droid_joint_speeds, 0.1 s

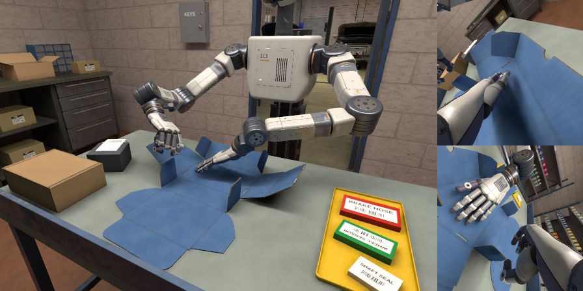R joints 53 24 -35 73 76 -73 -74, 677 -122 100, 38 9 -92, -2 100 9, 21, tips 17 22 106, 17 72 107, 6 44 74, -10 40 66, -22 39 60. L joints 64 29 -82 87 86 -50 -33, 531 12 -11, 2 0 -100, -12 99 0, 30, tips 55 -104 74, 27 -144 97, 5 -154 101, -18 -145 97, -40 -123 85. Torso joints 661. Base. Camera 1185 427 450, -76 -52 -40, -56 83 -1

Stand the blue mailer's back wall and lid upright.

[0.00, -0.17, 0.00, -0.49, 0.05, 0.16, -0.44, 0.81, 0.000, 0.000, 0.000, 0.002, -0.010, 0.000, 0.000, 0.000, 0.000, 0.000, 0.000, 0.000, 0.000, 0.000, 0.000, 0.00, 0.00, 0.00, -0.01, 0.01, 0.00, -0.01, 0.84, 0.000, 0.000, 0.000, 0.000, 0.000, 0.000, 0.000, 0.000, 0.000, 0.000, 0.000, 0.000, 0.000, 0.000, 0.000, 0.000, 0.000, 0.000, 0.00]
